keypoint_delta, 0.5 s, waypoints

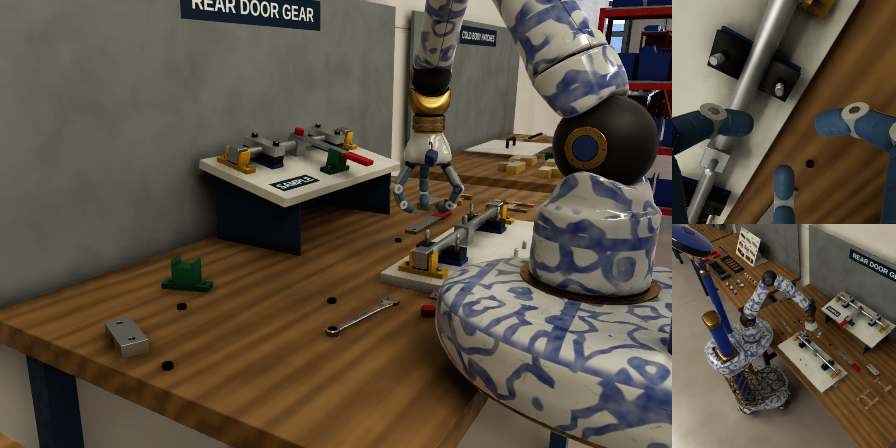R 173 268 1085, 1 100 1, -82 0 57, 52, tips 0 -34 135, 30 17 135, -30 17 135. Base. Camera 376, 0 26 96, 100 0 0

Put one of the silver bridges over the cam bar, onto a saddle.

R342512375496500489501500509t500500500i500500500m500500500 B500500500
